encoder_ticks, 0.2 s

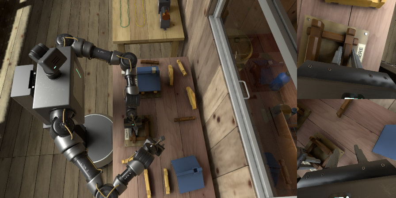R joints 63 62 -63 110 -62 -10 -95, 550 -314 136, 41 40 -82, 71 -71 0, 47. L joints 79 -13 -105 82 -51 -9 -91, 402 -201 33, -3 -42 -91, -100 6 0, 27. Torso joints 762. Base. Camera 428 -644 1428, 7 44 -90, 99 -13 1
2765,2749,1330,3303,1348,1938,967,47,2948,1896,853,2985,1466,1945,1010,27,762,0,0,2048

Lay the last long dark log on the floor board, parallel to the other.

2765,2749,1330,3303,1348,1938,967,47,2949,1896,853,2984,1465,1946,1010,46,762,0,0,2048
